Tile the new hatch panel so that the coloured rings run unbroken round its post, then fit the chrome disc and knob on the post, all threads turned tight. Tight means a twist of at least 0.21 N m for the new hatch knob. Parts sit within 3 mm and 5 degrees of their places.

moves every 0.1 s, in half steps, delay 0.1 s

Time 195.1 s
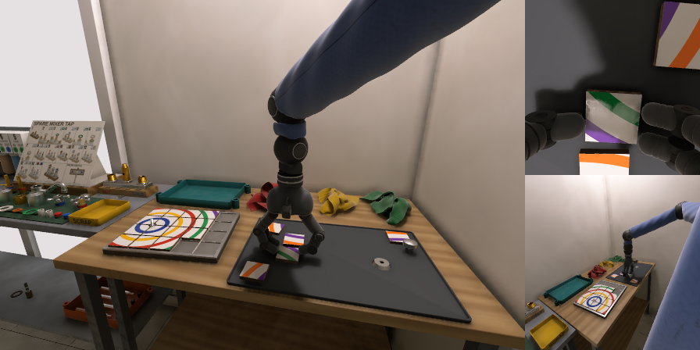C517 R514593386500600500403500525050t500463661i515536662m485536662e545465291

R498504499
hold
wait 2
Rt500505498i500495498m500495498
hold
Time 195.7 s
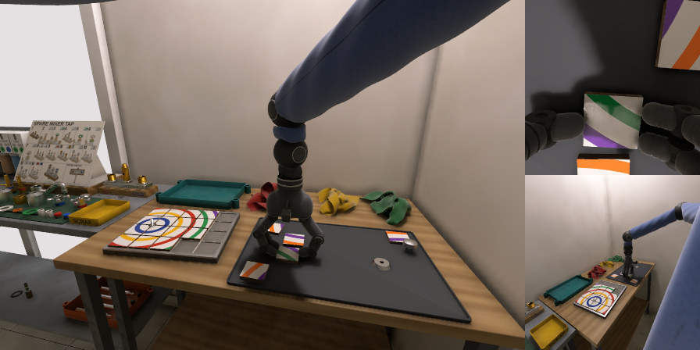C517 R514594386500600500403500525050t500463661i515536662m485536662e545466292

hold
Rt500499500i500501501m500501501
Rt500502499i500500501m500500501
hold
Ri500499499m500499499
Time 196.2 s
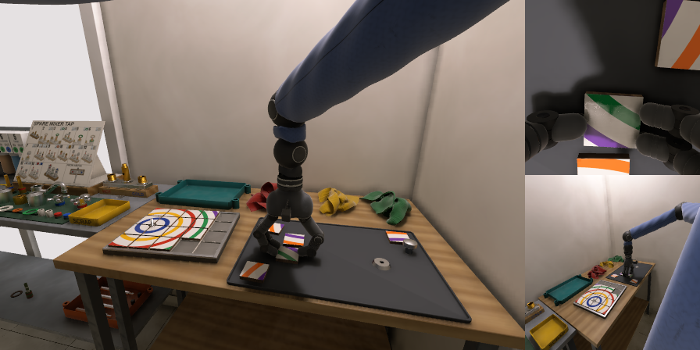C517 R514594386500600500403500525046t500465660i515534662m485534661e545465291

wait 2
Rt500502499
Rt500503498i500498499m500498499
hold
R498496499
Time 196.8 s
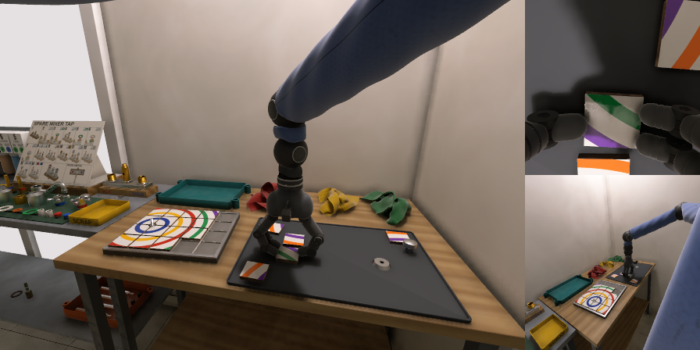C517 R514594386500600500403500525046t500465659i515533661m485533661e545466291

R498494499t500504498i500497499m500497499
R498492501
R498488501t500505498
R496482499
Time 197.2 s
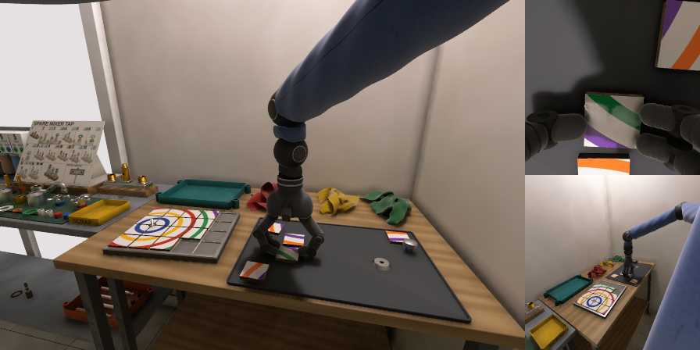C517 R514593386500600500403500525046t500465659i515534661m485533660e545465291

R494462500e497480497
R490442501500504500500
R473438502500516500500
R452448502500528500500
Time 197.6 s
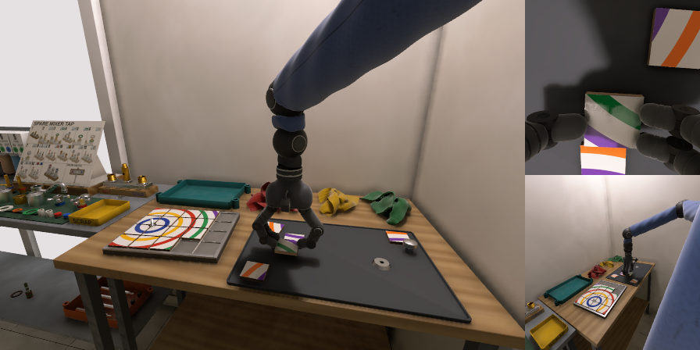C517 R513584386500600500404500527046t500465659i515534661m485534660e544460290

R426464506498544499500
R405476510498558501500e489492545
R392488510498564501500e488498552
R387492507500568500500e486504557
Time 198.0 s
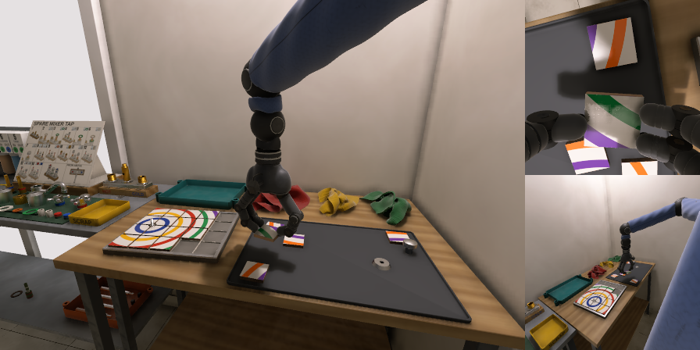C517 R496578388500600500420500559046t500465659i515534661m485534660e542458299

R389498506500568500500e486510558
R392498508501566502500e483510562
R392504508501566502500e482512564
R390512508501566502500e476518572
